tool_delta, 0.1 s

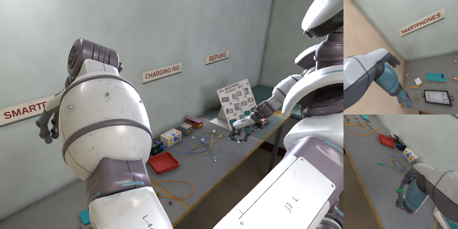R 407 766 1210, -7 100 2, -98 -7 18, 4, tips 25 40 133, 28 71 136, 8 56 78. L -267 337 539, 1 100 0, 95 -1 -30, 119, tips 22 14 152, 30 -130 154, 6 -130 154. Base. Camera 825, 0 44 90, 100 0 0

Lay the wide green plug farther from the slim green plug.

R512501520500500507497t501510496i501489494m500500501 L500500499 B500500500
